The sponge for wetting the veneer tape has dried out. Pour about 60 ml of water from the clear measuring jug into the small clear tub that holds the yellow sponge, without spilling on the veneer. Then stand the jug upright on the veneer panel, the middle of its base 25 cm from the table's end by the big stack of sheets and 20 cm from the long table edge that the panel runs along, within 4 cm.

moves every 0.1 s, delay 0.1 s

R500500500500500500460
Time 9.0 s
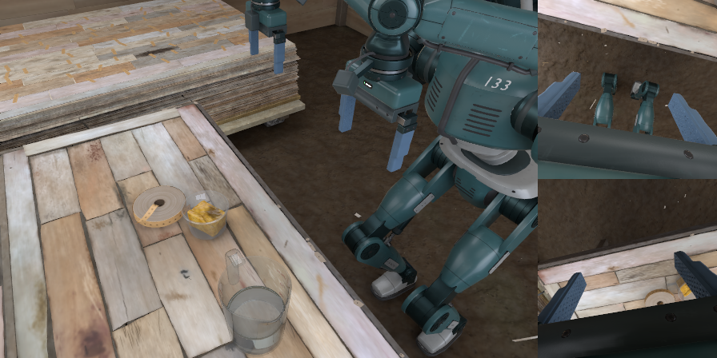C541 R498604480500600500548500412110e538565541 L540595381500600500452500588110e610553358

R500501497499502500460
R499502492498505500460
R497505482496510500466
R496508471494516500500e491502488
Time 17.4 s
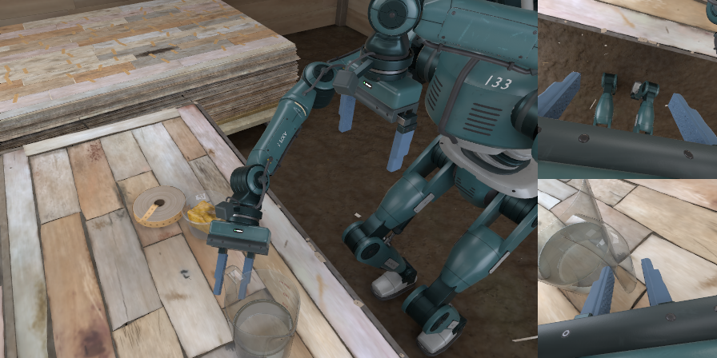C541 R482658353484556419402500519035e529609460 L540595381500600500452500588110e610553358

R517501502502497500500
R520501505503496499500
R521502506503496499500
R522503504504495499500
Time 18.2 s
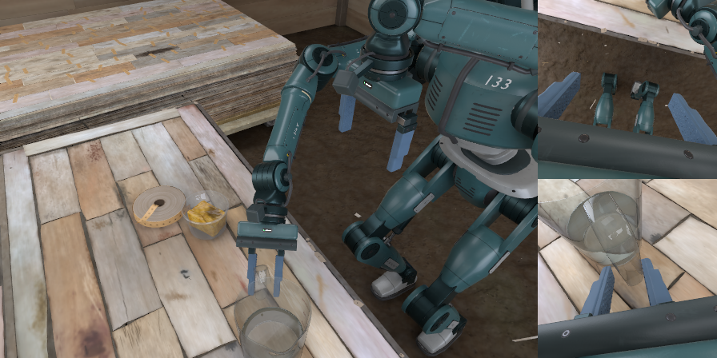C541 R499660355495564423400500507035e526599464 L540595381500600500452500588110e610553358

R514501498502497500500
R507501499
hold
R500500500
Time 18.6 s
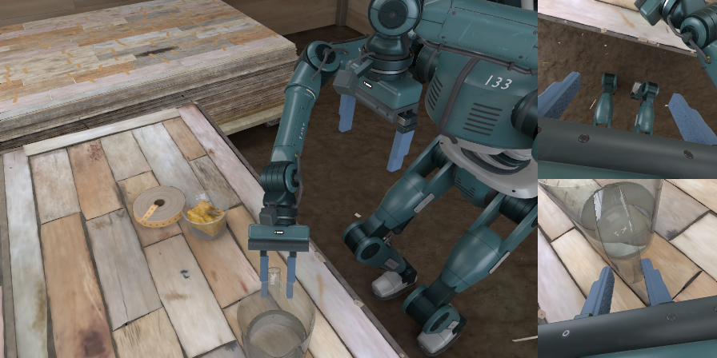C541 R503660354497566425400499504035e527598463 L540595381500600500452500588110e610553358

hold
R500500499
R499499496500499500500
R498499492500498500500
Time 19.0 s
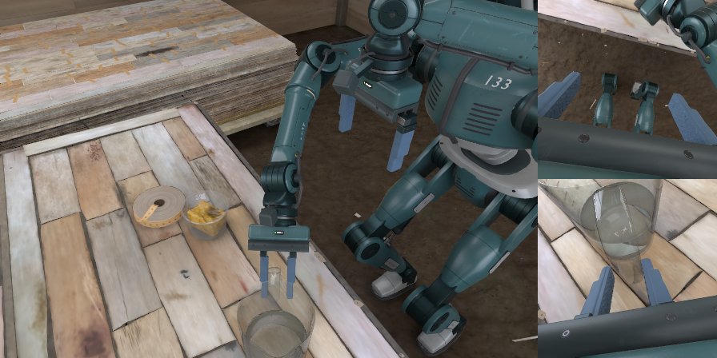C541 R503660354497566425400500504035e527598463 L540595381500600500452500588110e610553358

R498500489500497500500
R499500487500497500500
R498500488500498500500
R498500490500498500500
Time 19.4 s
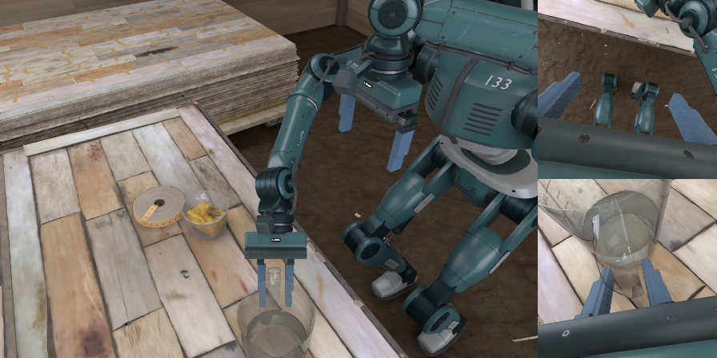C541 R502660348500566425400500499035e530605457 L540595381500600500452500588110e610553358

hold
hold
R500500500
hold
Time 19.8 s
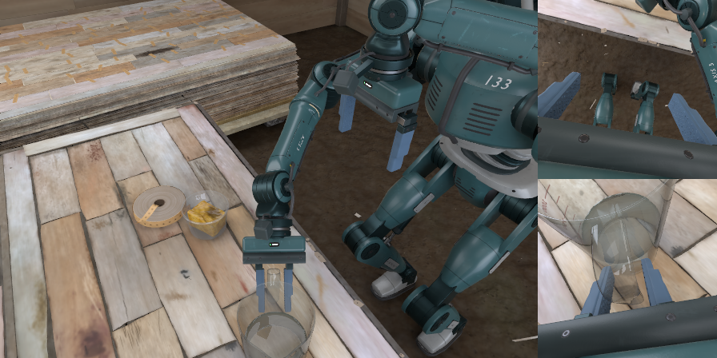C541 R502660347501566425400500498035e532606455 L540595381500600500452500588110e610553358

R500500500500500500465
hold
hold
hold
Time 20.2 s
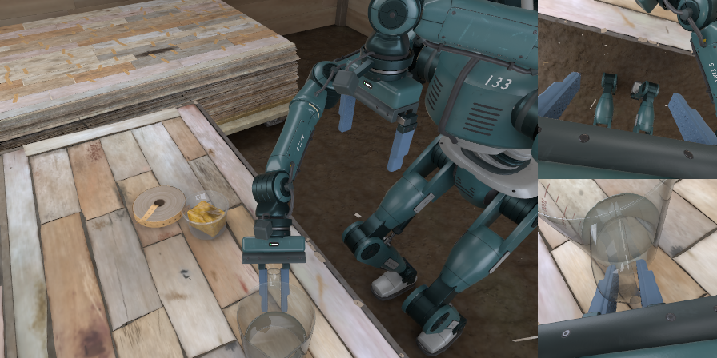C541 R502660347501566425400500498022e531606455 L540595381500600500452500588110e610553358

hold
hold
R500496499
R500491499
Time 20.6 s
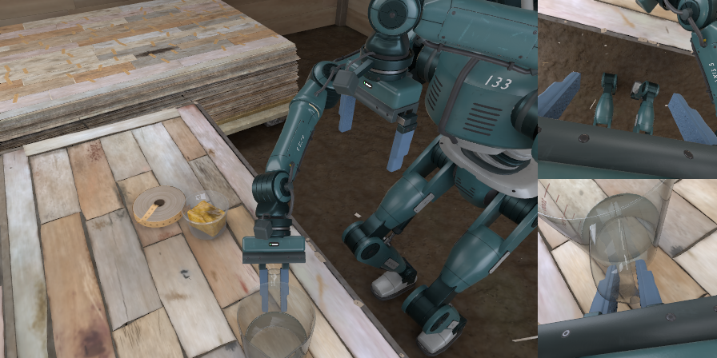C541 R502660347501566425400500498022e532606455 L540595381500600500452500588110e610553358

R500481500
R499471500
R498461504498501500500
R498458509499502500500
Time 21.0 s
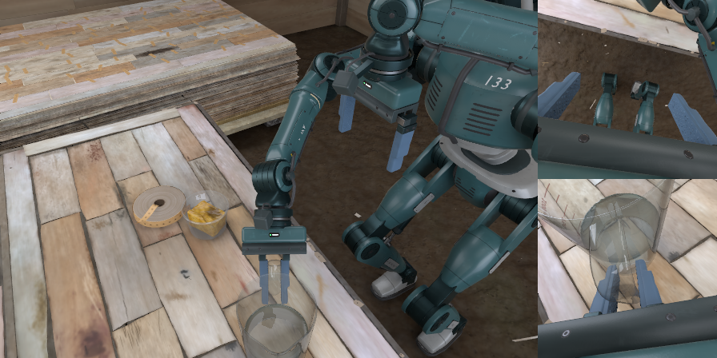C541 R502649348501567426400500498022e531598457 L540595381500600500452500588110e610553358

R496458518501503499500e494462519
R495464529503505499500e493459525
R492473540504507499500e492459533
R492481548505508498500e495460537
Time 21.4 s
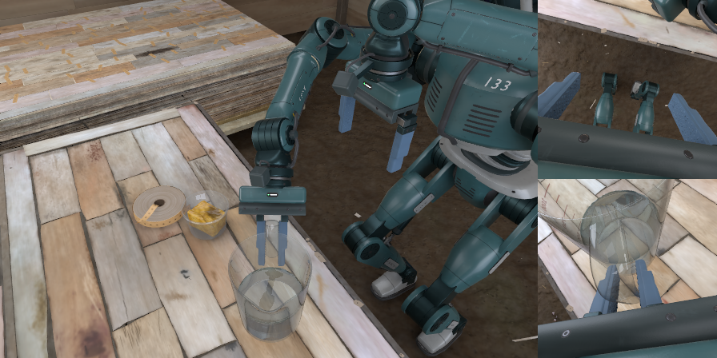C541 R500634360496572431400501506022e528580467 L540595381500600500452500588110e610553358

R492488552506509498500e498464537
R492490553507509498500e499471538
R492491553507508498500e497480540
R492491553506509498500e495488542
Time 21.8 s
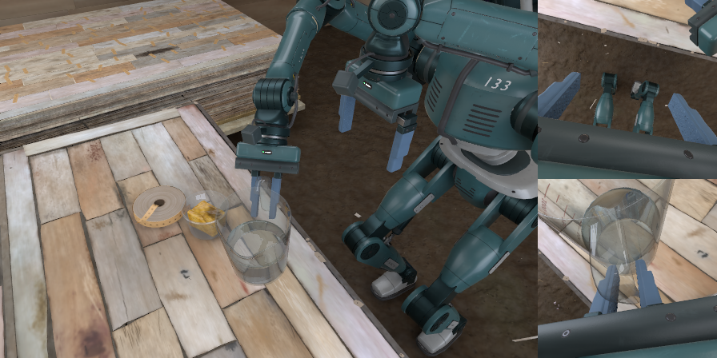C541 R496630383490580441402502520022e528567484 L540595381500600500452500588110e610553358

R492491553506509498500e495493544
R492491553507508498500e495499543
R491492553508509498500e497500538
R491493552510509497500e499501534
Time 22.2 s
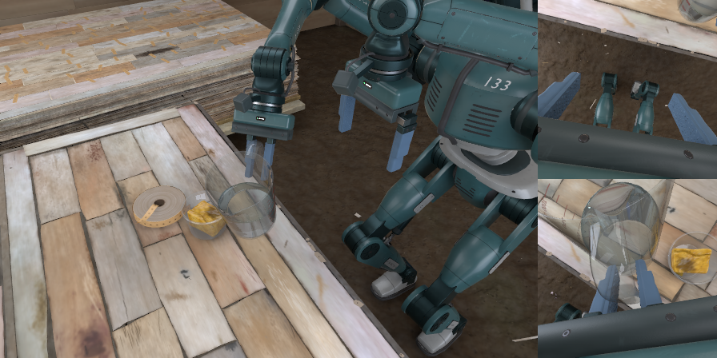C541 R492627407485588455406502534022e526565501 L540595381500600500452500588110e610553358

R491493549511508496500e500501526
R491493546511508495500e501500519
R491494542512508495500e499503514
R492496537512507494500e498504508
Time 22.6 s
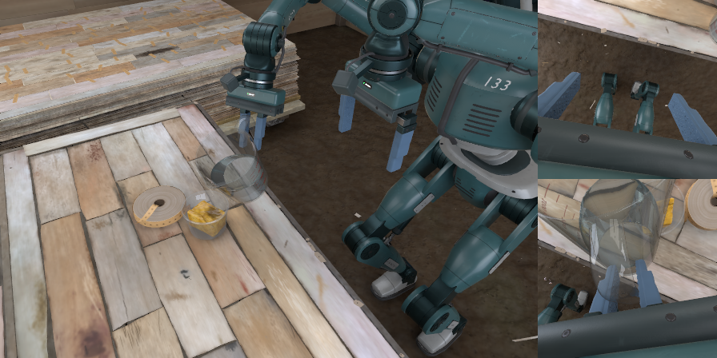C541 R488625428488596475411501546022e526565510 L540595381500600500452500588110e610553358

R493497532512506494500
R493497528511505494500
R494497522509504495500e498504498
R496498516507503497500e496508499
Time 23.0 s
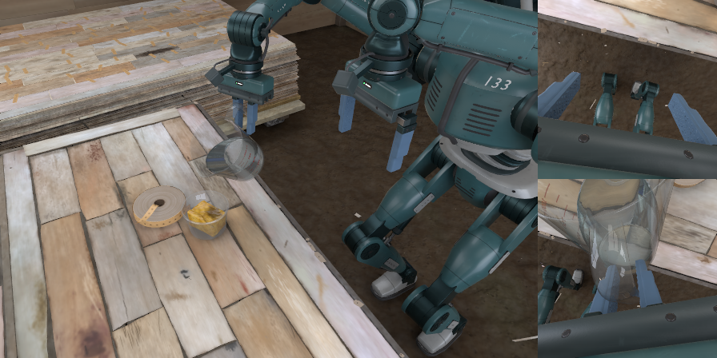C541 R485625440497600493415501553022e526566509 L540595381500600500452500588110e610553358

R498498510505502498500
R499498507502502499500
R499497503500501500500
hold
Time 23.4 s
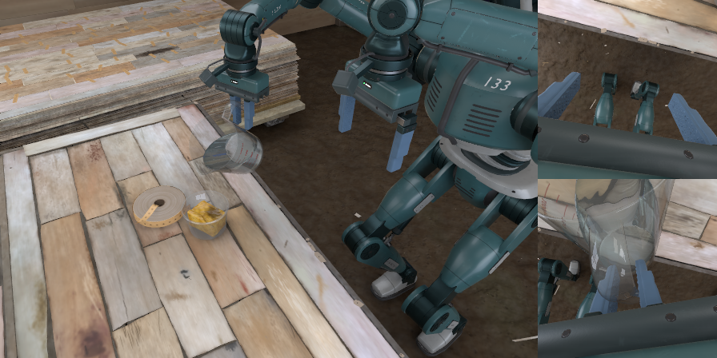C541 R485625444499600498417500555022e525568509 L540595381500600500452500588110e610553358

R500498499
hold
hold
hold
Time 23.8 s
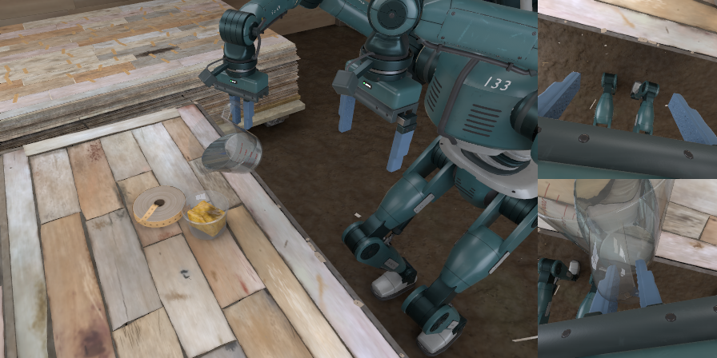C541 R485625443499600498417500555022e525568508 L540595381500600500452500588110e610553358

hold
hold
hold
hold
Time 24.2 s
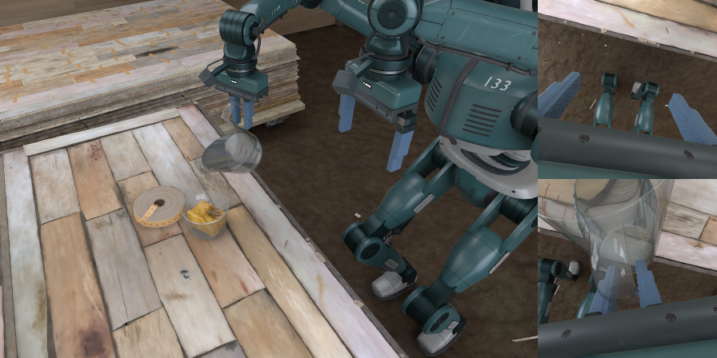C541 R485625443499600498417500555022e525568508 L540595381500600500452500588110e610553358

hold
hold
R501501500
R501505500
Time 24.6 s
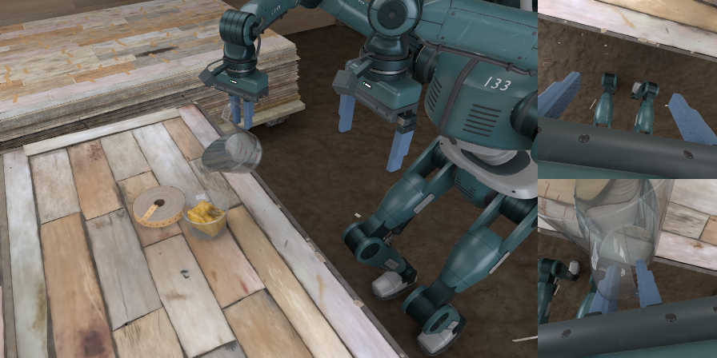C541 R485625443499600498417500555022e525568509 L540595381500600500452500588110e610553358

R501510500
R502514499
R502516499
R501515499
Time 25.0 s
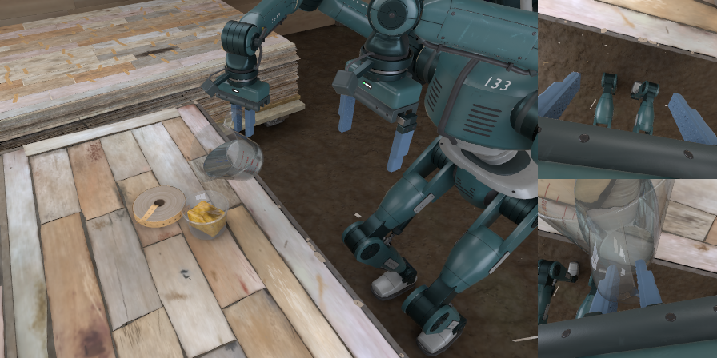C541 R485632443499600498417500555022e524570509 L540595381500600500452500588110e610553358

R501511500
R501506500
R501501500
hold
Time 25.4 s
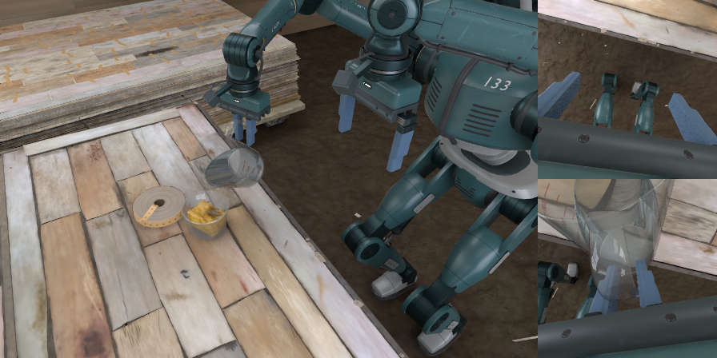C541 R486636443499600498417500555022e523572509 L540595381500600500452500588110e610553358

hold
hold
hold
hold
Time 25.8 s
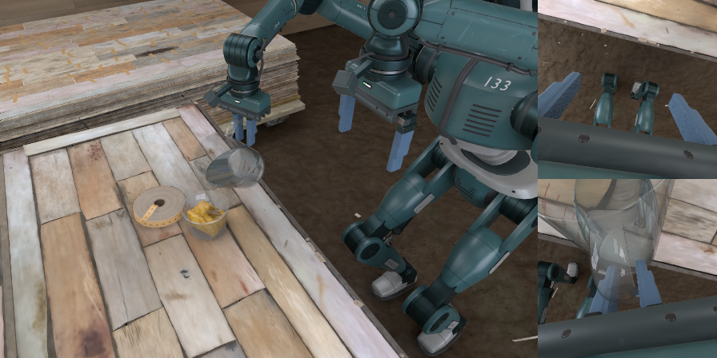C541 R486636443499600498417500555022e523572509 L540595381500600500452500588110e610553358

R500497499
hold
hold
hold
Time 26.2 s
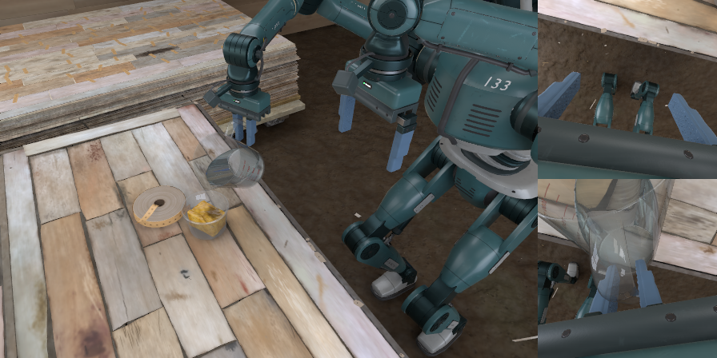C541 R486636443499600498417500555022e523572509 L540595381500600500452500588110e610553358

hold
hold
hold
hold
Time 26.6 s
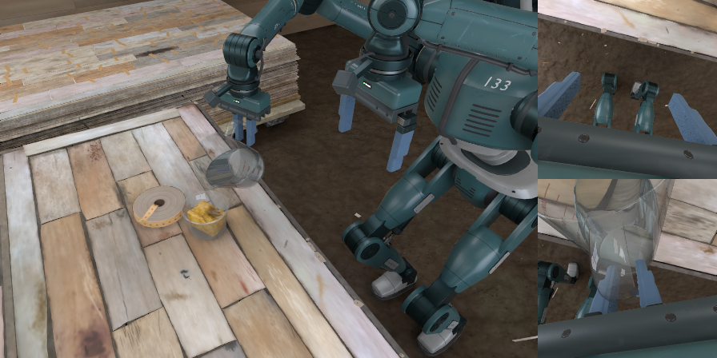C541 R486636443499600498417500555022e523572509 L540595381500600500452500588110e610553358

hold
R500497500
R500496500
R500495499501500500500
